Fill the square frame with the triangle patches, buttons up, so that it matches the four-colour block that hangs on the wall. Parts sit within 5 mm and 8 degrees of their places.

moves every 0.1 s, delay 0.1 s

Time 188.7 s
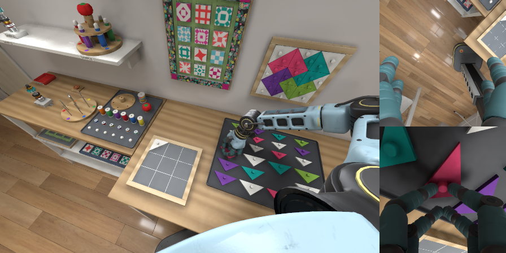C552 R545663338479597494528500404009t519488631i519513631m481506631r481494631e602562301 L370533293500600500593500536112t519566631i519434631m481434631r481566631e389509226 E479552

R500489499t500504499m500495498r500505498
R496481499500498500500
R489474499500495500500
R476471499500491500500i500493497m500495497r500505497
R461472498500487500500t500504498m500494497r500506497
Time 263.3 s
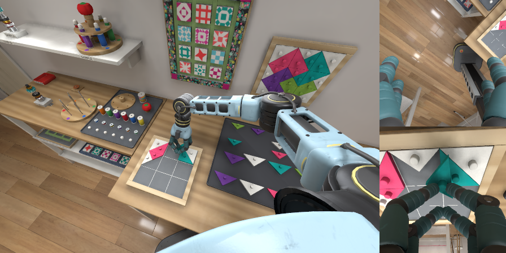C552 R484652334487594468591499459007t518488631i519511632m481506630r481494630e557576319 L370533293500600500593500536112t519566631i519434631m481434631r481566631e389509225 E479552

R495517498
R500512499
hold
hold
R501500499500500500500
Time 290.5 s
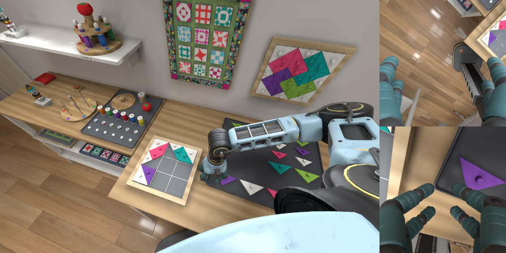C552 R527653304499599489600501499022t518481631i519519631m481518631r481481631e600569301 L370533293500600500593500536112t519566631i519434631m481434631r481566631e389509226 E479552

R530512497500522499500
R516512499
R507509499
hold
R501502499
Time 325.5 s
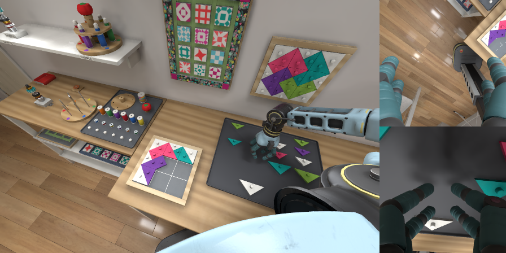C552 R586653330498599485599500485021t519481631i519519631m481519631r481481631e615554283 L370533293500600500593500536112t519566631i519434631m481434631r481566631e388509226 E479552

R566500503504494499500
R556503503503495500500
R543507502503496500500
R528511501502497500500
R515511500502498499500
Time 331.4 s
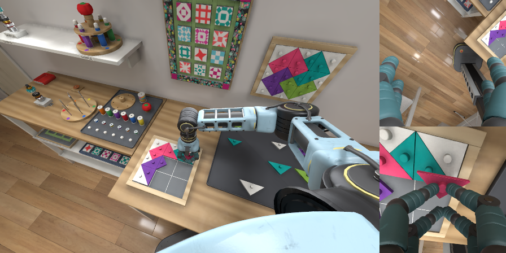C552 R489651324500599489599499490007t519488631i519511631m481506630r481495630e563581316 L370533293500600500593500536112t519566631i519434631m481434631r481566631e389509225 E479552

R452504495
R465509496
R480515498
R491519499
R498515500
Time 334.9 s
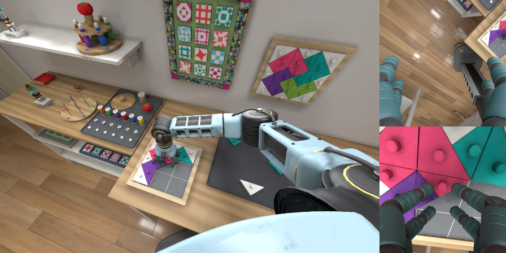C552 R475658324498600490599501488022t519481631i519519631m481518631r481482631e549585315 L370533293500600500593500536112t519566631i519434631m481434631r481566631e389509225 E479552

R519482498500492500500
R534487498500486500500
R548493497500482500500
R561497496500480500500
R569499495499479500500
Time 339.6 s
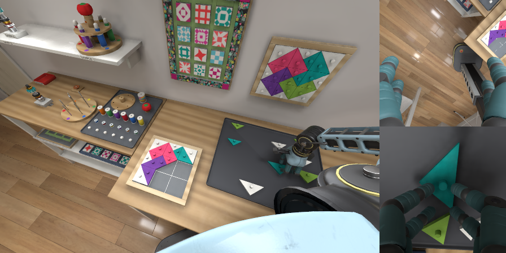C552 R608663318510599497525501597016t519484631i519517631m481516631r481483631e618548275 L370533294500600500593500536112t519566631i519434631m481434631r481566631e388509226 E479552

Rt500505500i500496500m500496500r500504500
R500500499t500505500i500496500m500496500r500504500
Rt500505500i500496500m500496500r500504500
Rt500500499i500501500m500496500r500504500
Rm500496500r500504500
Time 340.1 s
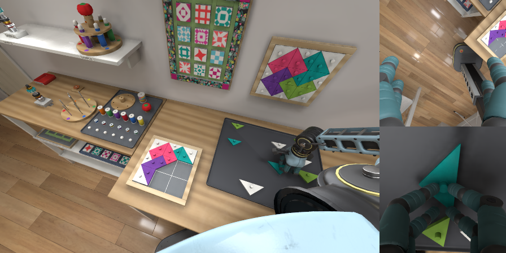C552 R608664318510599497525501597010t519489632i519514631m481511631r481489631e618549275 L370533293500600500593500536112t519566631i519434631m481434631r481566631e388509226 E479552

Rm500496500r500504500
Rm500496500r500504500
Rt500499500m500496500r500504500
Rt500501500i500497499m500498499r500502499
Rt500505499i500492498m500494497r500507497
R500496499t500508497i500487495m500489494r500511494
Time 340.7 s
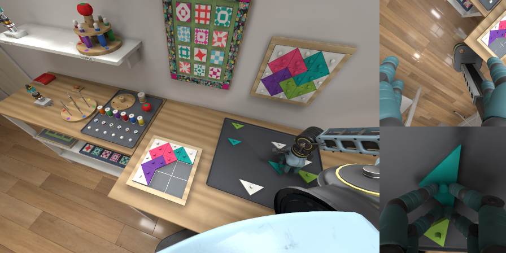C552 R608664318510599497525501597011t519488631i519515631m481507631r481493631e618549275 L370533293500600500593500536112t519566631i519434631m481434631r481566631e388509226 E479552

R500489499t500508497i500487495m500488494r500512494
R495481498501504500500t500508497
R487474497501511500500
R473471496500521500500
R457473495500531500500e502499493
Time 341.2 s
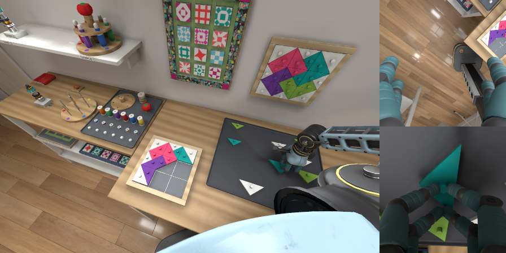C552 R604657318510599497534500594007t519490630i519513630m481506630r481494630e618545272 L370533293500600500593500536112t519566631i519434631m481434631r481566631e388509226 E479552

R442480494500537500500
R430488494500540500500
R423494495500541500500
R420498495500542500500
R419499495500543501500
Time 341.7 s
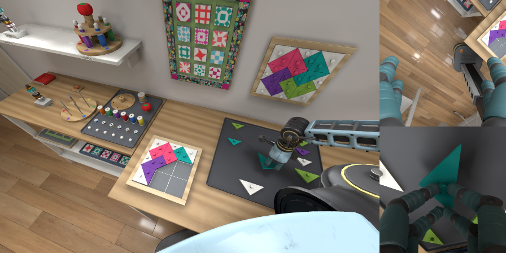C552 R577651316507599492577499563007t519490630i519513630m481506630r481494630e617550278 L370533294500600500593500536112t519566631i519434631m481434631r481566631e389509226 E479552

R418499495500543501500
R417499496500543501500
R416499497500543501500
R417499498500543501500
R417500498500543501500e457530544
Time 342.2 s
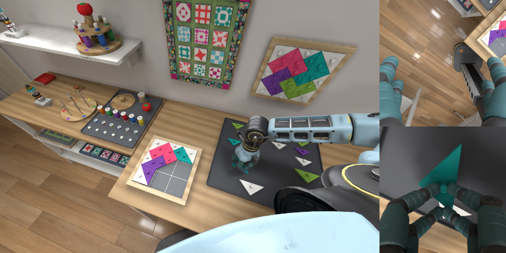C552 R547651315502599490599500515007t519490630i519513630m481506630r481494630e607563295 L370533293500600500593500536112t519566631i519434631m481434631r481566631e389509226 E479552

R417500499500542501500
R417499500501542501500
R417499500501542501500
R417499501501543501500
R420499501501543501500
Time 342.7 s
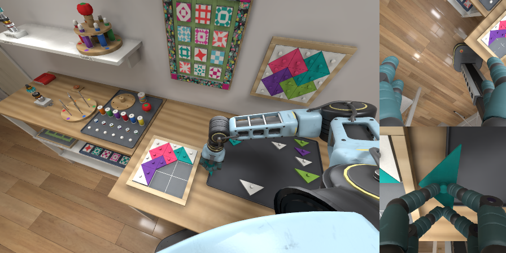C552 R514652316496600491591500459007t519490630i519513630m481506630r481494630e586575310 L370533293500600500593500536112t519566631i519434631m481434631r481566631e389509226 E479552

R426499502500543501500
R438501502500540501500
R453506503500535501500
R469512502501526501500
R484518502
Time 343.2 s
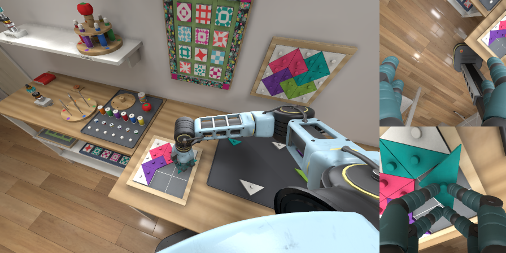C552 R487653317492600494554500416007t519490630i519513630m481506630r481494630e566583314 L370533293500600500593500536112t519566631i519434631m481434631r481566631e389509225 E479552

R494518500501507501500
hold
hold
R502502500
hold
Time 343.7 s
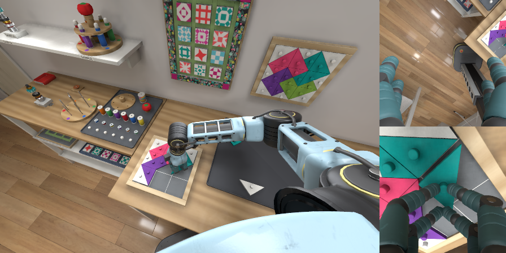C552 R485658317491599496548501412007t519490630i519513630m481506630r481494630e564586313 L370533293500600500593500536112t519566631i519434631m481434631r481566631e389509225 E479552

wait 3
R502499499
hold
hold
R502500500
hold
hold
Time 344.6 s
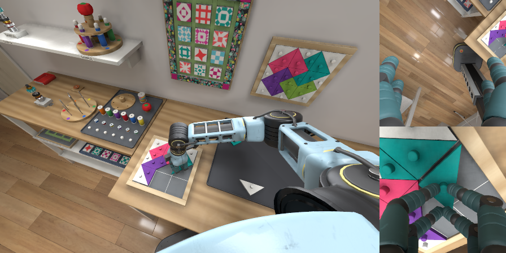C552 R485658318491599496548501412007t519490630i519513630m481506630r481494630e565586313 L370533293500600500593500536112t519566631i519434631m481434631r481566631e389509226 E479552

hold
R501500499499500500500
R500501499498500500500
R500503499
R500505500
R501505501
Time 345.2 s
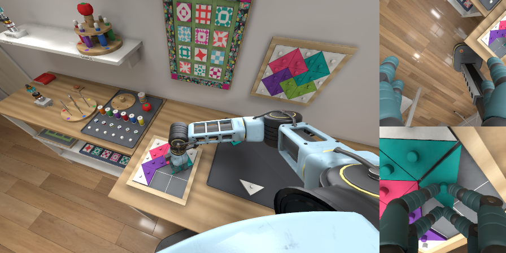C552 R485659318491599494548499412007t519490630i519513630m481506630r481494630e564586313 L370533293500600500593500536112t519566631i519434631m481434631r481566631e389509226 E479552

R501505502t500505498i500491497m500491496r500508496
Rt500502499i500497499m500497499r500503499
Rt500499500i500501500m500501500r500499500
R501499500t500497500i500503500m500503500r500497500
R501497499t500495500i500505500m500505500r500495500
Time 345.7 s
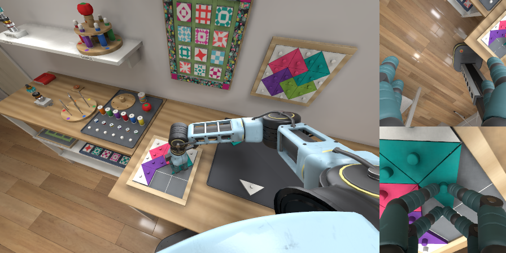C552 R485660318491599494548499412010t519488631i519515631m481507631r481493631e564586313 L370533293500600500593500536112t519566631i519434631m481434631r481566631e389509225 E479552

Rt500492500i500508500m500510500r500490500
Rt500495500i500504500m500510500
Ri500501500r500493500
Ri500498500
hold
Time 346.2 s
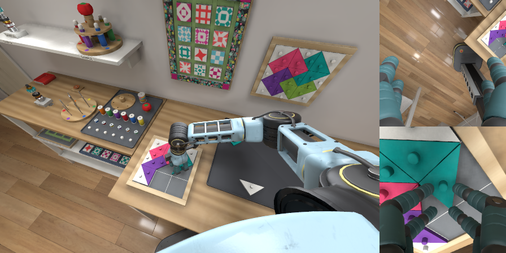C552 R485660318491599494548499412022t519481631i519520631m481518630r481482631e564586313 L370533293500600500593500536112t519566631i519434631m481434631r481566631e389509226 E479552

hold
R501493499
R502487500500499500500
R508482502500496501500e509489505
R515482506499493502500
R528487512498489503500
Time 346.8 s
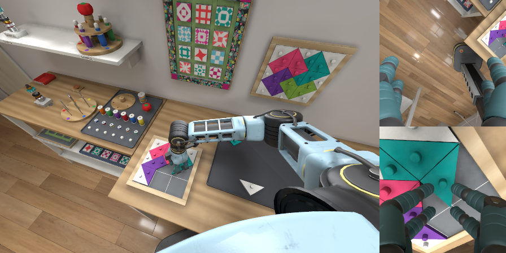C552 R487655319490599494551500414021t519481631i519518631m481518630r481482631e567583314 L370533293500600500593500536112t519566631i519434631m481434631r481566631e389509226 E479552

R539492517497485504500
R550496522497483504500
R556498525497482504500
R560499527497483504500
R561499527496482504500
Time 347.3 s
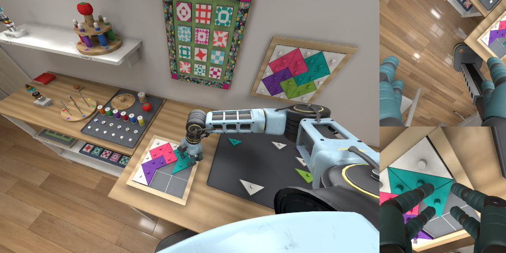C552 R505653327487598487569500428021t519481631i519518631m481518630r481482631e582577311 L370533293500600500593500536112t519566631i519434631m481434631r481566631e389509226 E479552

R562499528496482503500
R561499528496482503500
R562499528496482503500
R561499528496482503500
R561499529496482502500
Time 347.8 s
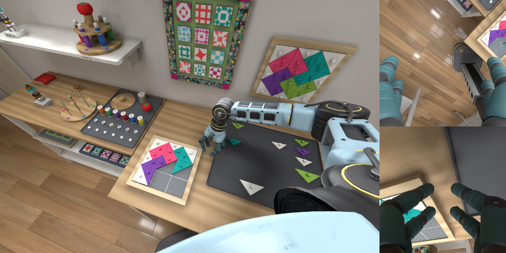C552 R527653338486597479583500444021t519481631i519518631m481518630r481482631e593572306 L370533293500600500593500536112t519566631i519434631m481434631r481566631e389509226 E479552

R561499528496482502500
R557499527496482502500
R552500524496482502500
R541504519496484501500
R530509513497487501500
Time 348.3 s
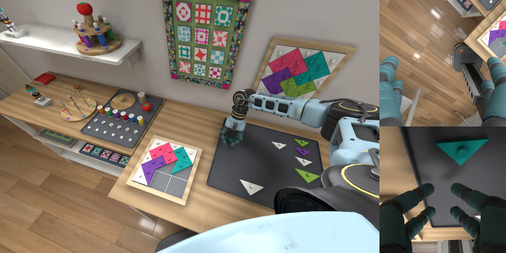C552 R551653349490595469595500468021t519481631i519518631m481518630r481482631e594571306 L370533293500600500593500536112t519566631i519434631m481434631r481566631e389509226 E479552

R518511507498491500500
R509511503
hold
hold
hold
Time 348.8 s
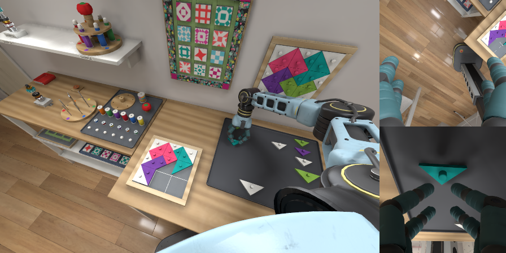C552 R556657351492594466597500476021t519481631i519518631m481518630r481482631e591573307 L370533293500600500593500536112t519566631i519434631m481434631r481566631e389509225 E479552

hold
hold
hold
R499499499
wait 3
R499507497
R499515497
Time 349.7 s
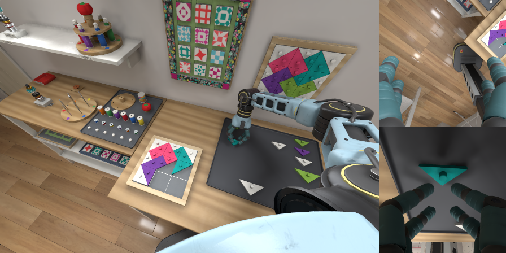C552 R556657351492594467597500476021t519481631i519518631m481518630r481482631e591573307 L370533293500600500593500536112t519566631i519434631m481434631r481566631e389509226 E479552

R500517497
R500514498t500504500i500496500m500497500r500504500
R500509498
Ri500495500m500497500
Rt500504500i500495500m500496500r500504500
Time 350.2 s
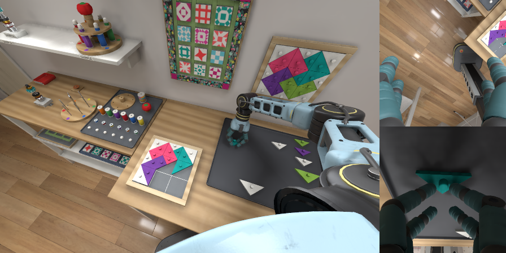C552 R556662351492594466597500476014t519485631i519515631m481516630r481485631e589575307 L370533293500600500593500536112t519566631i519434631m481434631r481566631e389509225 E479552

Rm500497501r500504501
Rt500504501i500496501m500497501
Rt500499500i500501500m500496500r500504500
Rm500495500r500505500
Rm500495500r500506500
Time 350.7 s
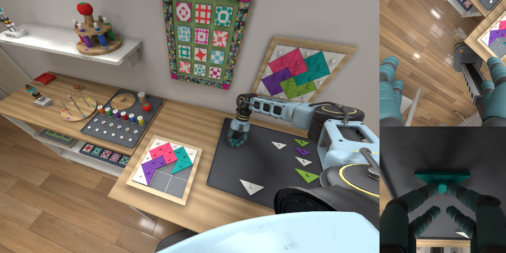C552 R556662351492594467597500476011t519486631i519513631m481511631r481490631e590575307 L370533293500600500593500536112t519566631i519434631m481434631r481566631e389509226 E479552

Rm500495500r500505500
Rm500495500r500504500
Rt500502499i500496499m500497498r500503498
Rt500505499i500491497m500492496r500509496
R501496499t500508497i500486495m500488493r500513493
R501490499t500508497i500488495
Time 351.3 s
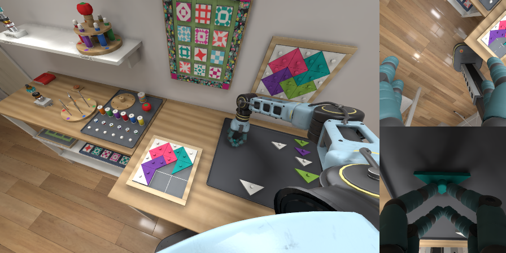C552 R556662351492594467597500476008t519487630i519511630m481507630r481495631e590575307 L370533293500600500593500536112t519566631i519434631m481434631r481566631e389509226 E479552

R495481498500504500500t500506498i500491497m500490496r500510495
R486474494500512500500t500503499i500495498m500494498r500506497
R472471488500521500500i500496499m500496499r500505498e513487495
R456473481500530500500m500495498e512486496
R441479475500535501500i500494498m500493497r500506497e508492497
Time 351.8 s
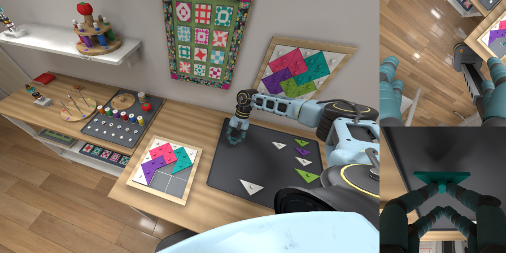C552 R548653348486594470591500458008t519487630i519512631m481507631r481495631e594571306 L370533293500600500593500536112t519566631i519434631m481434631r481566631e389509225 E479552

R429488471499539501500t500504498i500492496m500492496r500508496
R422494468499540501500t500505498i500491496m500491496r500509496
R419497467499540501500t500506498i500490496m500490495r500510495
R418498466500540501500t500507498i500489496m500489495r500512495
R418499466500541501500t500508497i500489495m500488494r500512494
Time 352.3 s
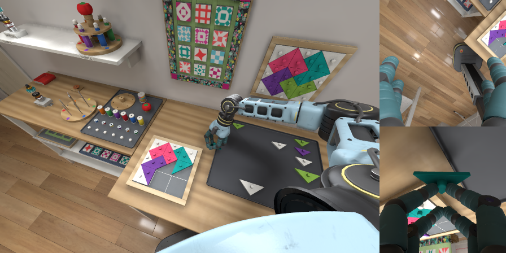C552 R515650336472594482552499415007t519488630i519511630m481507630r481495631e592572306 L370533293500600500593500536112t519566631i519434631m481434631r481566631e389509226 E479552

R418499466500541502500
R419499467500541502500
R423499469500541502500
R428498471500541502500
R440501476500538501500
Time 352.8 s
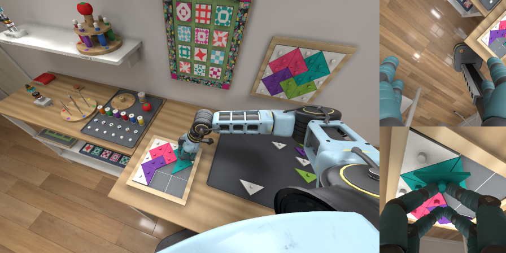C552 R487651325467594498504500400007t519488630i519511630m481506630r481495631e578581311 L370533293500600500593500536112t519566631i519434631m481434631r481566631e389509226 E479552

R454505482500533501500e461521502
R470511488500525501500e471516499
R485517493500515501500
R494517496
Rt500506498i500490496m500490495r500510495
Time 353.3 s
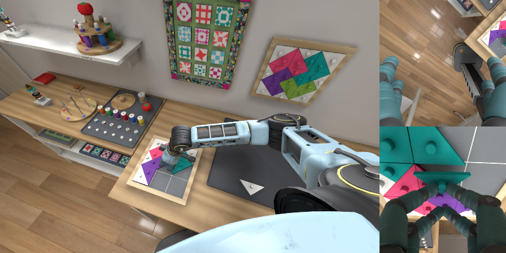C552 R474655321467594509472500404007t519488630i519511630m481507630r481495631e567588311 L370533293500600500593500536112t519566631i519434631m481434631r481566631e389509226 E479552

Rt500503499i500494498m500494497r500506497
R502502500t500502500i500496499m500495498r500505498
Rm500495498
Rt500503499i500495498
hold
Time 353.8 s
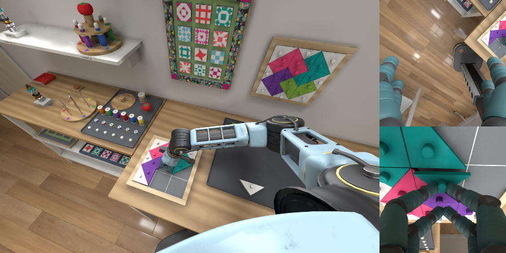C552 R474657321467594509472499404008t519487631i519512631m481507631r481495631e567589311 L370533293500600500593500536112t519566631i519434631m481434631r481566631e389509226 E479552

R501499499
hold
R502499499
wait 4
R501500500500501500500
R501503500
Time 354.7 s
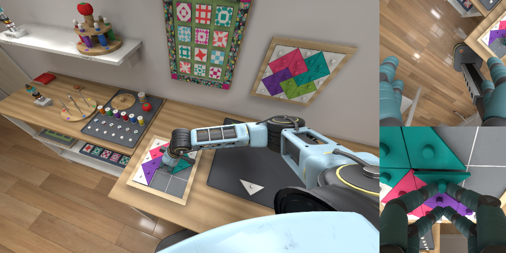C552 R474657321467594509471499404008t519487631i519511631m481507631r481495631e567589311 L370533293500600500593500536112t519566631i519434631m481434631r481566631e389509226 E479552

R501505500
R502506501
R503505502500499501500i500496498m500496498r500504498
Rt500501500i500499500m500499500r500501500
R503502501t500499500i500501500m500501500r500499500
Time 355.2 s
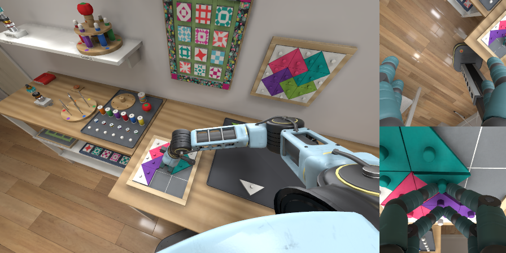C552 R474659321467594509471499404008t519487631i519512631m481507631r481495631e567589310 L370533293500600500593500536112t519566631i519434631m481434631r481566631e389509226 E479552

R502499500t500496500i500503500m500503500r500497500
R502497499t500495500i500505500m500505500r500495500
R501497499t500493500i500507500m500510500r500488500
Rt500498500i500504500
hold
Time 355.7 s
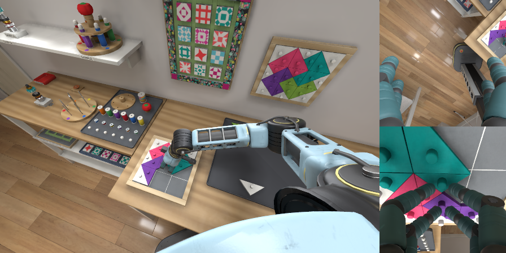C552 R475658322467594509472499404022t519481631i519518631m481516631r481485631e568589310 L370533293500600500593500536112t519566631i519434631m481434631r481566631e389509226 E479552

Rt500501500
hold
hold
R501493499
R502487500
R507482504499504499500
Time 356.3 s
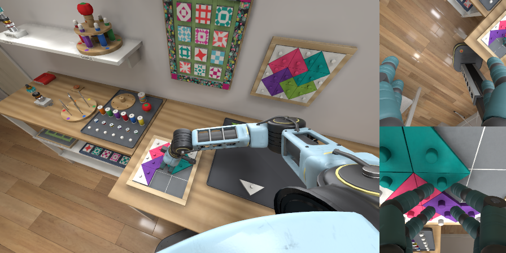C552 R475657321467594509472499404021t519482631i519518631m481519631r481481631e568589310 L370533293500600500593500536112t519566631i519434631m481434631r481566631e389509226 E479552

R514482510499510498500
R524487517499516497500
R535493524499520497500
R544497531499523497500
R550499535498524497500e529487496
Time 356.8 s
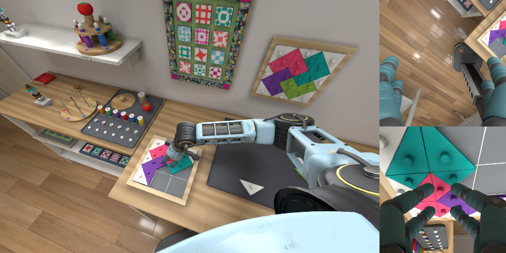C552 R483652327471595513456499410021t519482631i519518631m481519631r481481631e575586310 L370533293500600500593500536112t519566631i519434631m481434631r481566631e389509226 E479552

R554500538498524497500
R555500539498524497500
R556500539498525497500
R556500539497525497500
R556500538497525497500
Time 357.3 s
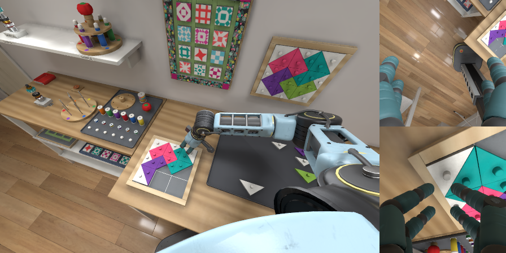C552 R506652345481597519426499433021t519482631i519518631m481519631r481481631e586580307 L370533293500600500593500536112t519566631i519434631m481434631r481566631e389509226 E479552

R556500538497524497500
R556500538497524497500
R557500538497524497500
R557499538497525498500e509490498
R557500537497525498500e506491500
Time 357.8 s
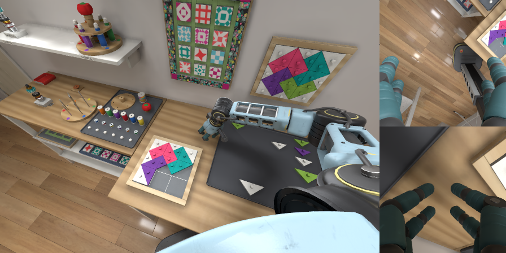C552 R527653359490598518409499458021t519482631i519518631m481519631r481481631e592576305 L370533293500600500593500536112t519566631i519434631m481434631r481566631e389509226 E479552

R557499538497525498500
R557500537497524498500
R557499537497524499500
R556500536497524499500
R553500534497524499500
